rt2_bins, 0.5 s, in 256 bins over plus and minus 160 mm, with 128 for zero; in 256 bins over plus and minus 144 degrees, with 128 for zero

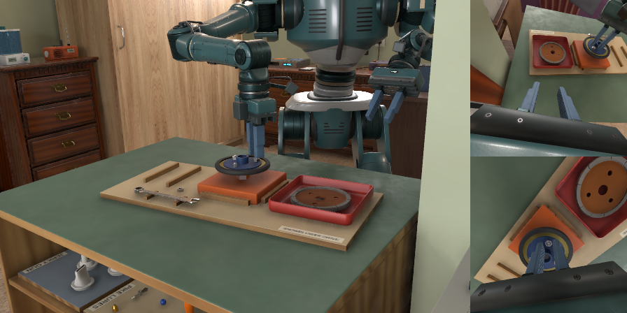R 526 -222 101, 0 1 -100, 86 51 0, 18. L 445 57 158, 55 -45 -70, -64 -77 -1, 36. Base. Camera 1516 -156 396, -95 -11 -30, -10 99 -4

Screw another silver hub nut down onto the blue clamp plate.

0 128 128 120 128 128 132 238 128 128 128 128 128 128 172 128 128 128
